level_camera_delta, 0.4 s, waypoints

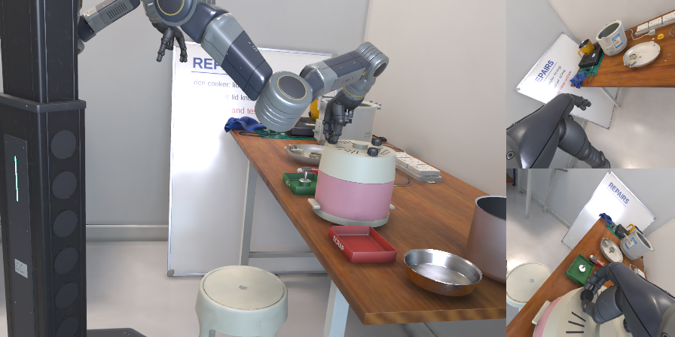R 236 250 1232, 0 100 -1, -21 1 98, 17, tips 16 32 123, 24 64 125, 5 63 124, -10 42 56, -22 41 51. L -265 112 1634, 0 100 0, -55 0 -83, 96, tips 15 12 123, 23 -106 124, 6 -106 125, -10 -40 66, -21 -39 60. Base. Camera 460, 2 28 96, 100 -9 0

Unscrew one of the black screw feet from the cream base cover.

R501500502501413500485t501520493i498487495m501491496r500502499l500501499 L500501500t500500500i500500500m500500500r500501500l500500500 B500500500
